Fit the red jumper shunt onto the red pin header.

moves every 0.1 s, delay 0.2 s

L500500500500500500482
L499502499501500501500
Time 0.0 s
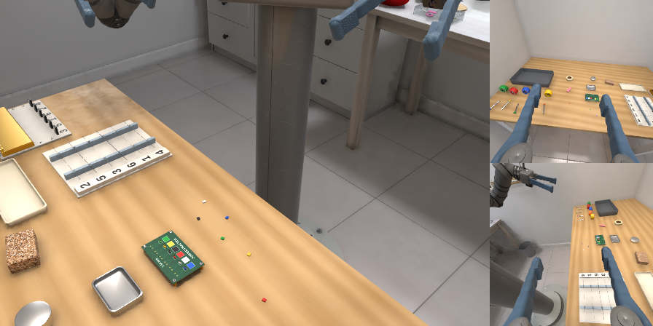C538 R445570457565546440432501427124e410599555 L544555383435541437434511575124e657565450

L497504498503499502463
L490512493509498505500
L481523487517496510460
L470534480527494516500
L462543475535492519500
L456549472540490521500e451536473
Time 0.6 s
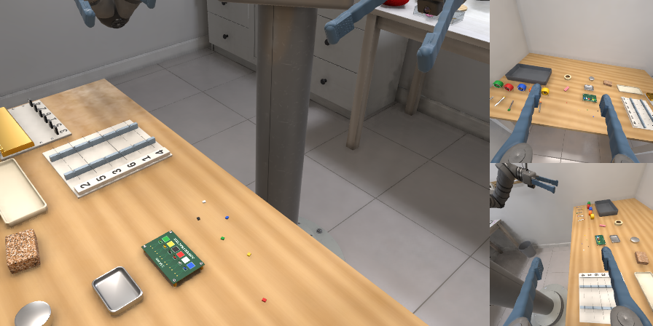C538 R445570458565546440432501427124e410599555 L541558381434543439433501574124e654567448

L453552470543488521460e448535475
L452555470544487520460e446532477
L452556470545486519460e446527479
L452557471545486517460e445523480
L452558472546485516473e444520481
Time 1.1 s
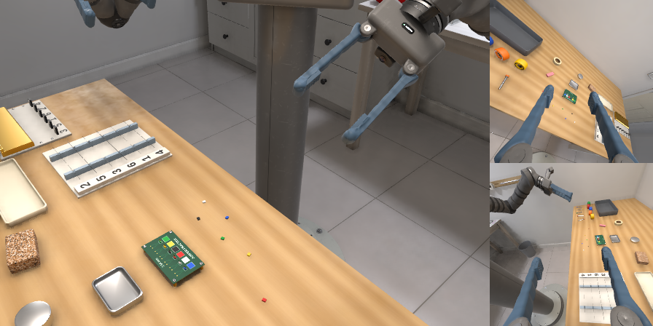C538 R445570457565546440432501427124e410599555 L525577369427552456432447550064e636581438

L452560472546485514500
L452562472547484513500
L452566473547484511500
L452568473548484510500
L455567475545485508500
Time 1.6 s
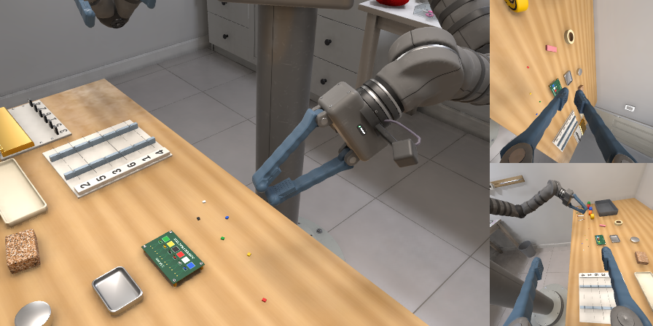C538 R445570457565546440432501427124e410599555 L505601358421557477443418492013e613588429

L459562478540486506500
L468548484531489503500
L479533490521492501500
L489518494
L496509497505497500500
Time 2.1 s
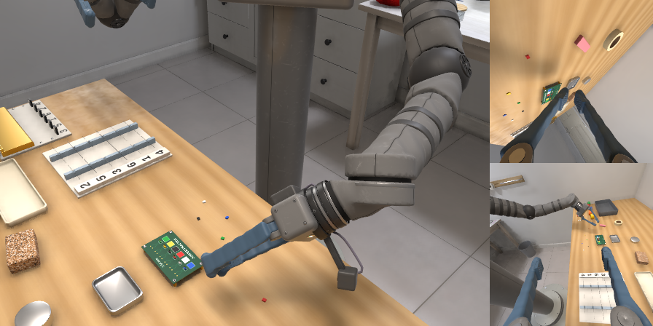C538 R445570457565546440432501427124e410599555 L488626348417556496459435437013e584586423

hold
hold
hold
hold
hold
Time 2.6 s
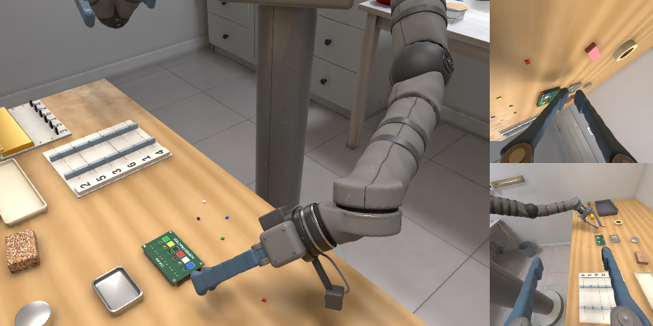C538 R445570457565546440432501427124e410599555 L485630347417556498462441428013e578584421

L501500500503498499500
L502500500507496498500
L506501501517488495500
L510503502528480491500
L515505504539470488500
L517506505545463485500
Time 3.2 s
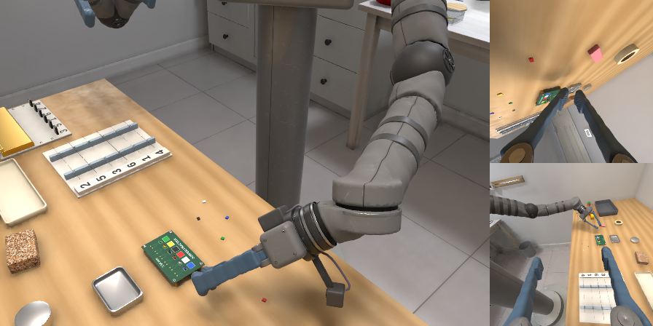C538 R445570457565546440432501427124e410599555 L486630347418558499464448423013e578584421

L518505505548457484500
L518502505548453483500
L517501505546450483500
L516500505544448482500
L515502505541446482500
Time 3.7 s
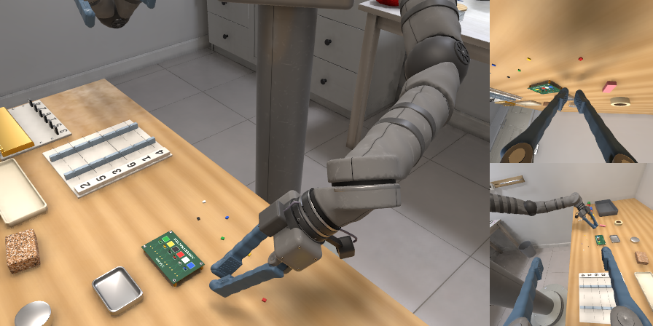C538 R445570457565546440432501427124e410599555 L492632349431573500506505400013e583580418

L514502504539444482500
L513503503536442482500
L513504502533441482500e486477490
L512504501530439481500
L512503500527438481500
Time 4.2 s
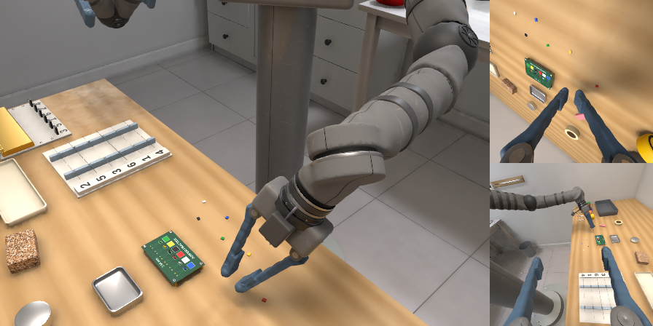C538 R445570457565546440432501427124e410599555 L498633350451587501574542448013e582573415

L511503499524436480500
L511503498521436480500
L511503497517437481500
L511503496513441482500
L509502497509452485500
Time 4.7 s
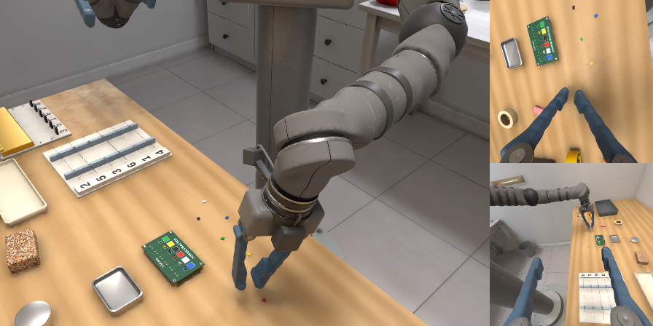C538 R445570457565546440432501427124e410599555 L503635350474596504590523538013e573564412

L507503498505465488500
L504505498502480493500
L502508499501490496500
L501511499
L500512500
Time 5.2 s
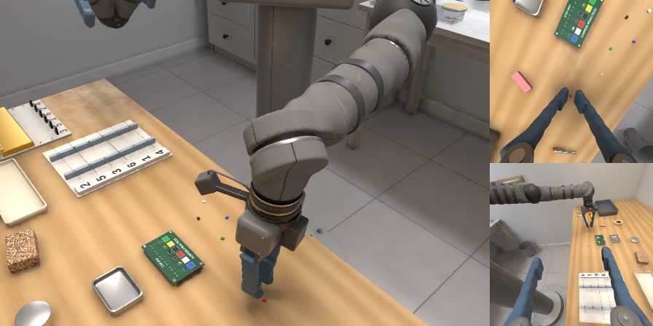C538 R445570458565546440432501427124e410599555 L506636349490599505552501585013e561559413

L500511500
L500508500
hold
hold
hold
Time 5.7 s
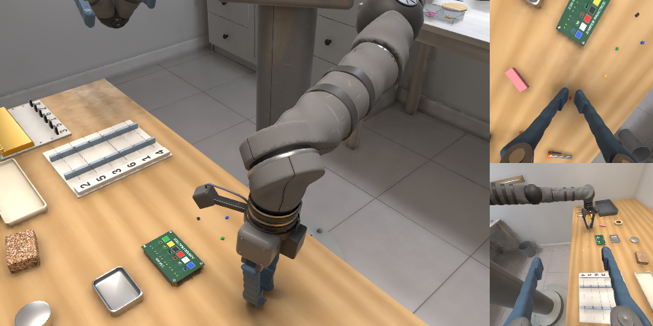C538 R445570457565546440432501427124e410599555 L506640349491599505549500587013e557560414

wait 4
L500502500
L499504500500501500500
L499505500
L499505500
L500504500
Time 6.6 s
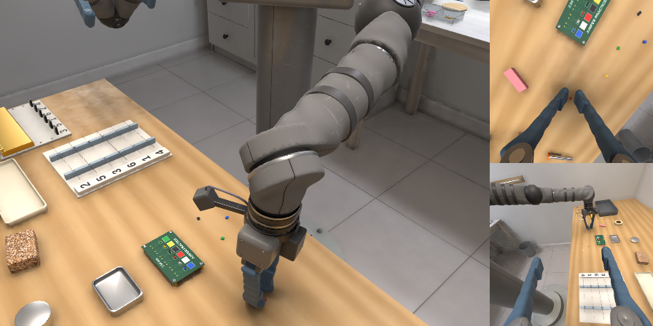C538 R445570457565546440432501427124e410599555 L506641349491599505549500587013e556560414

L500504500
L500504500
L500504500
hold
hold
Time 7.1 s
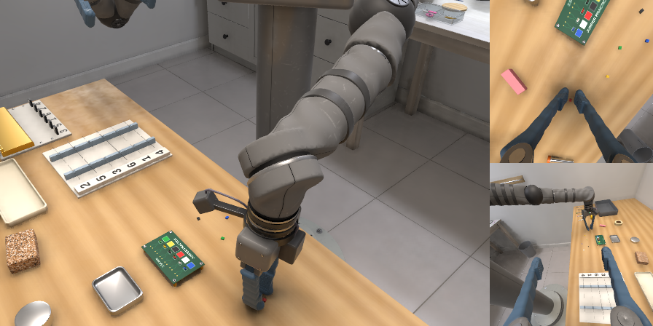C538 R445570458565546440432501427124e410599555 L506642349491599505550500587013e555560415

hold
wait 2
L500504500500500501493
L500504500500500501493
L500504500500500500493
L500504500500500500500
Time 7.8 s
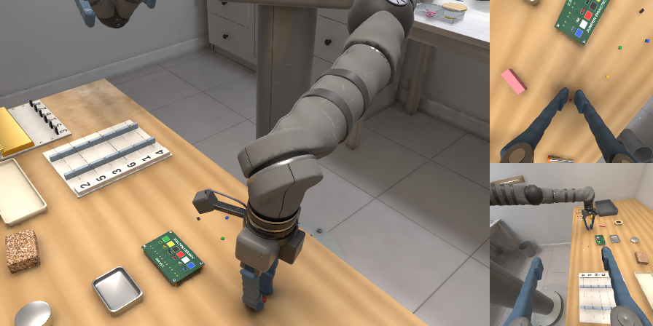C538 R445570458565546440432501427124e410599555 L506642349491599505550500587013e554560415

hold
L501503501500500500495
hold
hold
hold
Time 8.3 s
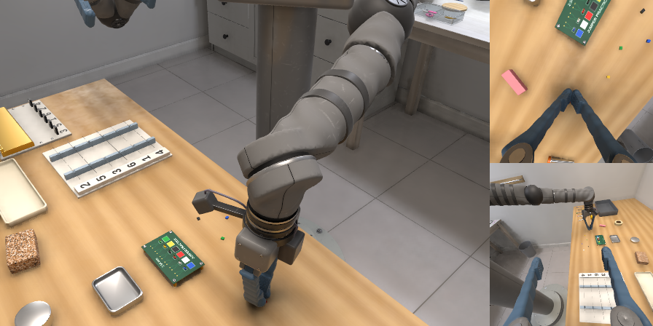C538 R445570458565546440432501427124e410599555 L506642349491599505550500587000e554560415

hold
L501502500
L501500500
L501498500
L501497500
L500496500
